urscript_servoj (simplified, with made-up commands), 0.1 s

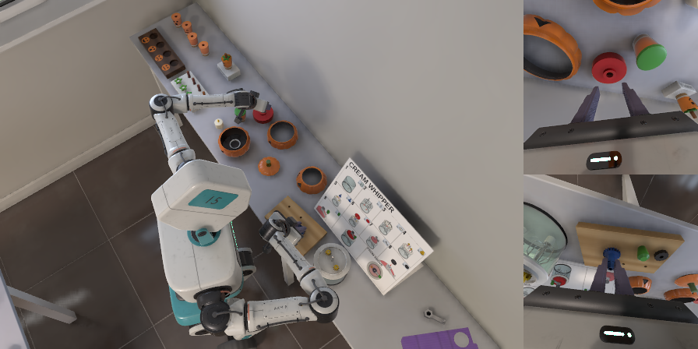R joints 89 11 -101 122 50 -79 90, 387 64 879, 47 24 -85, -46 89 0, 16. L joints 82 104 -92 111 58 -64 66, 379 644 902, 35 43 -83, -77 63 0, 54. Torso joints 336. Base. Camera 227 -503 2479, 4 46 -89, 97 -24 -8
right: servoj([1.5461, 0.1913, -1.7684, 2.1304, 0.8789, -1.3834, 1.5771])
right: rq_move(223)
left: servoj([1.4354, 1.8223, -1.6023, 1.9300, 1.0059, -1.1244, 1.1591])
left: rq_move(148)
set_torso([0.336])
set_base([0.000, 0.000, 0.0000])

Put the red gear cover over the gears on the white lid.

right: servoj([1.5544, 0.1948, -1.7577, 2.1347, 0.8929, -1.3882, 1.5722])
right: rq_move(255)
left: servoj([1.4310, 1.8201, -1.6085, 1.9265, 1.0013, -1.1149, 1.1640])
set_base([0.000, 0.000, -0.0001])
